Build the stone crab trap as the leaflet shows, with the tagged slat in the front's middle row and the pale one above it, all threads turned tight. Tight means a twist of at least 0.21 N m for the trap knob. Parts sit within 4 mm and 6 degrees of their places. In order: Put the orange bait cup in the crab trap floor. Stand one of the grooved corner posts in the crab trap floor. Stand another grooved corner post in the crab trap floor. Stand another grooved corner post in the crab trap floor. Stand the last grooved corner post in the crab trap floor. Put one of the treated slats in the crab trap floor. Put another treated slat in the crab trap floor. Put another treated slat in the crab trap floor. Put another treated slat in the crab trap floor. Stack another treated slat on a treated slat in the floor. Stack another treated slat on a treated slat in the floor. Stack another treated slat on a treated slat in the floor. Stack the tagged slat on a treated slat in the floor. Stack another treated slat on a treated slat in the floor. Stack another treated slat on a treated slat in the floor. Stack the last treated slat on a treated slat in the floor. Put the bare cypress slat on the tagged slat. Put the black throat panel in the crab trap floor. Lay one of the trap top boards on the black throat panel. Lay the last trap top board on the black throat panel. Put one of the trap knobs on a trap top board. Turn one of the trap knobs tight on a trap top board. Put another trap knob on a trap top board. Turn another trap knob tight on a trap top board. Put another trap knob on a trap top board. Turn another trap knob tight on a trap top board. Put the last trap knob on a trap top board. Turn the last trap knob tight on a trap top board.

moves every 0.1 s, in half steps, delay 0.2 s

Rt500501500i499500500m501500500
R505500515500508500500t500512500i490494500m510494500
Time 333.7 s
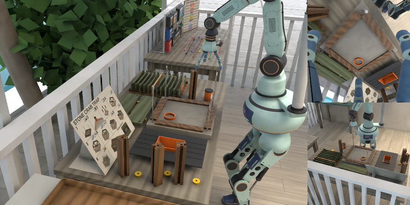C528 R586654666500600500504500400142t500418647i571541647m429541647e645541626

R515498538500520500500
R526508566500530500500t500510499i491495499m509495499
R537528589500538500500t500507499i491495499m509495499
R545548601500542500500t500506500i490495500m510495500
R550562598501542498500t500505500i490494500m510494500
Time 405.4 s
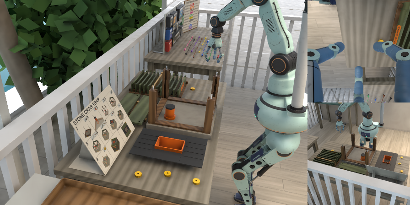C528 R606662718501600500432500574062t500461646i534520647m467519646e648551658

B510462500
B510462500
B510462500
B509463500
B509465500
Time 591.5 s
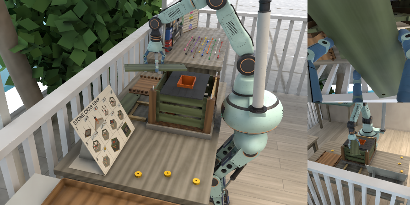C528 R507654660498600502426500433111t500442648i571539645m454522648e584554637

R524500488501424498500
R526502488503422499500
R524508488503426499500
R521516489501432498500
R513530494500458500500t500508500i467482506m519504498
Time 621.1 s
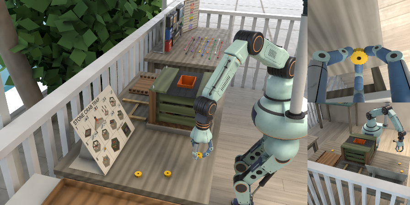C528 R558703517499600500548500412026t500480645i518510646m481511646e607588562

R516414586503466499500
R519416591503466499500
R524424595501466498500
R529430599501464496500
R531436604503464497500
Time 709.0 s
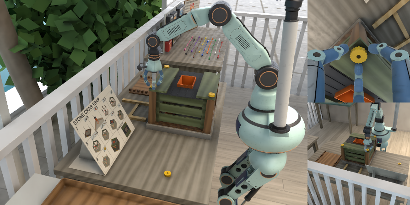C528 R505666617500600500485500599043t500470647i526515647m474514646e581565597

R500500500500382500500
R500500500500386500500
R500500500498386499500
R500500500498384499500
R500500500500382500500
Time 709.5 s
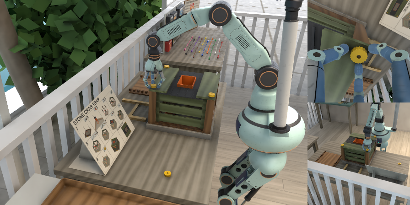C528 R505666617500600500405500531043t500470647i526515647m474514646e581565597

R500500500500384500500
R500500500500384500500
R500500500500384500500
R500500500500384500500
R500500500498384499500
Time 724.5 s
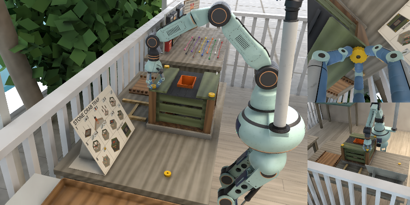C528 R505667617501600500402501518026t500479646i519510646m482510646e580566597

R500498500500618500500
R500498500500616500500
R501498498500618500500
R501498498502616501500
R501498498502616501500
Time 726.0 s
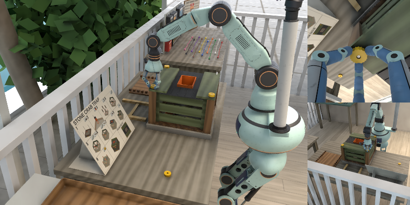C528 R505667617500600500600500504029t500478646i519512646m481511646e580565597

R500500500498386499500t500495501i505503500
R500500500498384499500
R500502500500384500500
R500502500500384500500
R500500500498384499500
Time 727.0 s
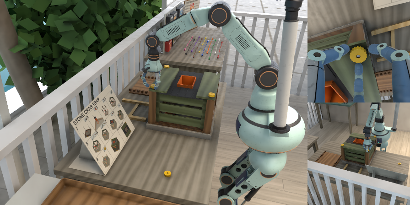C528 R505666617501600500444500583043t500471647i526515646m474515646e580566597

R500500500500386500500
R500500500500384500500
R500500500500384500500
R500500500498384499500
R500500500498384499500
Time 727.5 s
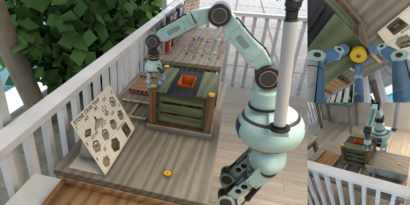C528 R505666617501600501401501487043t500471647i526515646m474515646e580566597

R500500500500382500500
R500500500500386500500
R500500500500384500500
R500500500500382500500
R500500500500382500500
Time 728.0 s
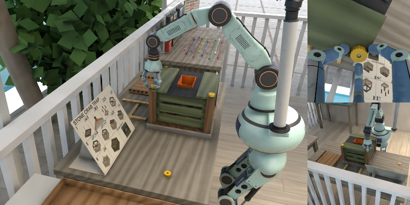C528 R505666617500600501467501406043t500471647i526515646m474515646e580566597

R500500500500384500500t500506500i495497500m505497500
R500500500498386499500t500512500i490494500m510494500
R500500500498392499500t500513500i490494500m510494500
R500500500500434500500i490494500m510494500
R500500500t500503498i496496498m504498498
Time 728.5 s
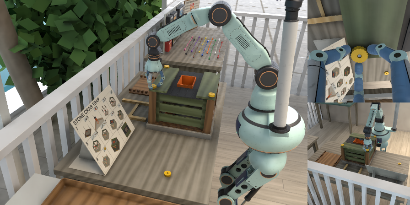C528 R505666617500600500570500429033t500476647i522513647m478512647e580565597

R500502500500496500500t500508495i489492493m511494493
Rt500514492i483488489m517491489
Rt500515493m518491490
R500498500500508500500t500511495i487490493m514494493
R500498500500548500500t500509496i489491494m512494494
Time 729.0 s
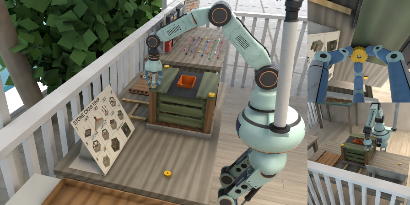C528 R505667617500600500588500453027t500480647i519512647m481510646e580565597

R500498500500588500500
R500498500500606500500t500510495i486491493m512492494
R500498500500610500500t500512495i484491492m513491493
R500498500502608501500t500514494i482490491m515490492
R500498500502610501500i481490490m515490491
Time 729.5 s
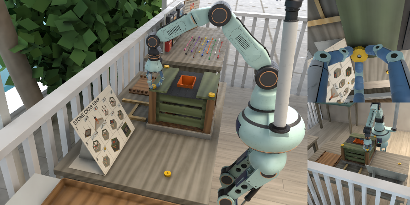C528 R505667617500600500550500413027t500480647i520511647m482511646e580565597

R500498500500610500500
R500498500500610500500t500514493
R500498500500610500500
R500498500500610500500
R498498499502610501500
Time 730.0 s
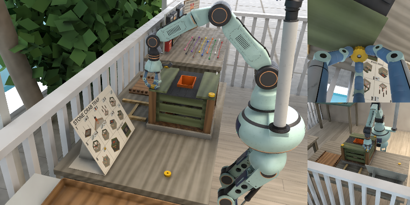C528 R505667617500600500451500413026t500480647i520511647m483511646e580566597

R498498499502608501500
R498498499500610500500
R498498499500610500500
R498498499502608501500m514490492
R498498499502610501500
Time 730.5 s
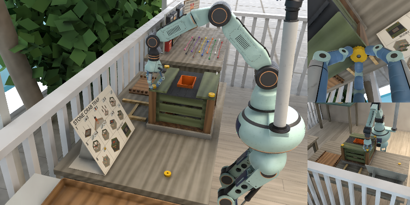C528 R505667617501600500400501499026t500479646i519511646m482510646e580566597

R498498499500612500500
R498498499500610500500
R498496499502610501500
R498496499502610501500i484490491
R498498499502608501500
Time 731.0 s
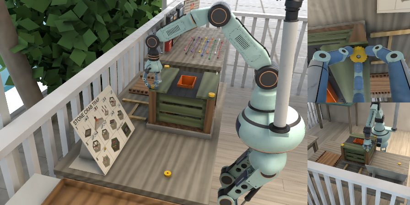C528 R505667617501600500448501585026t500479646i519511646m481510646e580566598

R497498501502606501500
R497496501501582503500
R497496501499554502500i482492491m514487491
R497496501500544500500
R497498501500542500500i481494491m512485491
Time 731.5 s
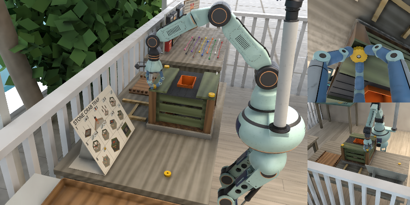C528 R505667617500600500539500592026t500480646i520509646m483513646e580566597

R497496501502540501500
R497496501502538501500i481495491m512483491
R497498501500530500500
R497496501500520500500i480496491m511481491
R497496501500516500500
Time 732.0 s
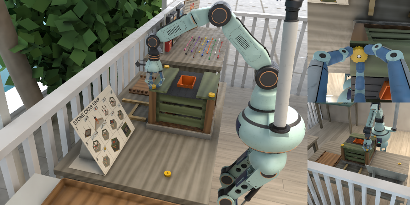C528 R505667616500600500570500571026t500480646i520508646m484514646e580566597

R500500500500494500500i479497491m510480491
hold
hold
Rt501514494i479498491m510480491
hold
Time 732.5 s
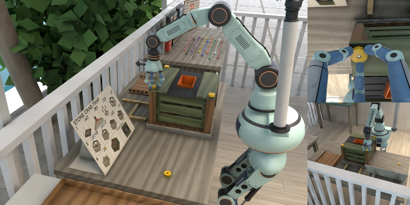C528 R505667617500600500573500568026t500480646i520509646m483513646e580566597

R500500500500494500500t500507497i490498496m507492496
R500498500500480500500t500500499i501499500m501500500
R500498500500478500500t500498500i503500500m498501500
R500498500500488500500t500496500i504501500m497502500
Rt500492500i507503500m492504500
Rt500492500i507504500m492503500
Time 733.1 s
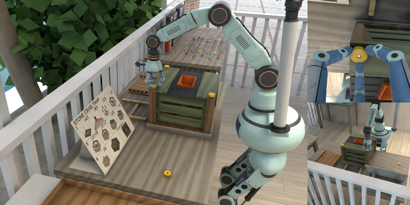C528 R505667617500600500565500576030t500478646i521511646m482513647e580566597

Ri504503500m494501500
Ri501502500
R500484500500498500500
R499458497500494500500
R496448477500476500500
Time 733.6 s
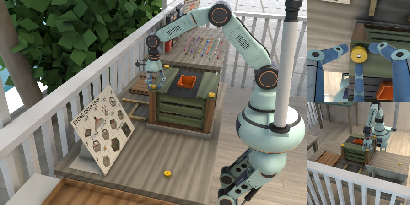C528 R505667617500600500564500577046t500469646i527515646m474516646e580566597

R494460444500448500500
R488480414500430500500
R486498396500422500500
R486510385498420499500
R488516382498422499500
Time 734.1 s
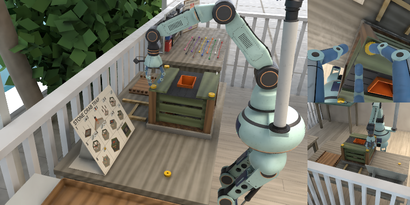C528 R504657605500600500534500594046t500469646i527515646m473516646e583562592

R491522379497422501500
R499526380497422501500
R507528387499424502500
R515532388500422500500
R525538390498420499500
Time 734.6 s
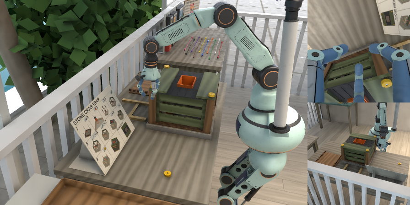C528 R501662573500600500460500592046t500469646i527515646m473516646e580563580

R533542391498422499500
R538544397497424501500
R543546399497422501500
R547552405500422500500
R544560414500422500500
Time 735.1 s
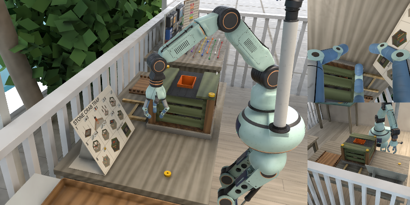C528 R509672543500600500408500540046t500469646i527515646m473516646e580565567

R538570424498422499500
R534578434498422499500
R529586447498422499500
R522592459499422502500
R516600470499422502500
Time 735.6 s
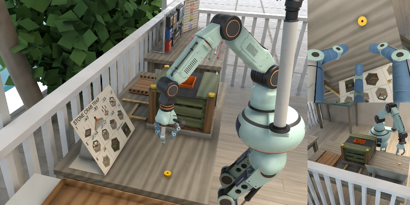C528 R520690520500600500406500466046t500469646i527515646m473516646e577572554

R510604480500424500500
R507598488498438499500
R504576495497464501500
R502548501499484502500
hold
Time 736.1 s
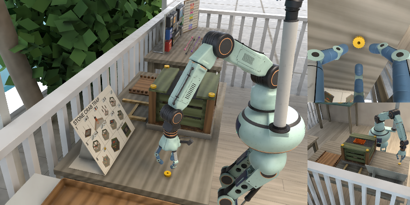C528 R524717512500600500449500414046t500469646i527515646m473516646e569588544

R500502500500498500500
R500500500
hold
R500506500
R499516502
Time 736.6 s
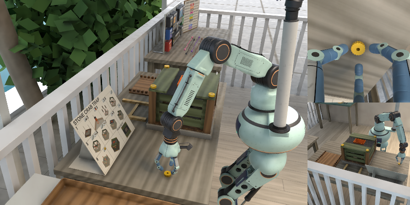C528 R524723512499600500456500410046t500469646i527515646m473516646e567592543

R499522502
R499522502
R499522502
R500522500
R500516500
